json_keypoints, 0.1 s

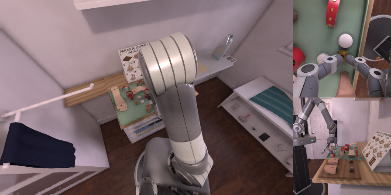R 446 167 35, 0 0 -100, -81 -58 0, 4, tips 0 -11 175, 30 109 170, 0 17 178, -30 108 170. Camera 11 168 757, 57 9 -82, 15 -99 0
{"arm": {"points": [445.9, 166.5, 154.9, 456.0, 173.9, 35.0, 436.2, 159.8, 34.9], "thumb": [0.0, -11.1, 175.0], "index": [30.3, 108.7, 169.7], "middle": [0.0, 16.5, 177.9], "ring": [-30.3, 107.5, 169.6]}}

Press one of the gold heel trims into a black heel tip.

{"arm": {"points": [446.0, 166.6, 154.8, 454.3, 172.8, 34.9, 438.0, 161.2, 34.8], "thumb": [0.0, -3.3, 171.5], "index": [30.3, 104.7, 171.7], "middle": [0.0, 1.4, 172.0], "ring": [-30.3, 99.5, 174.6]}}
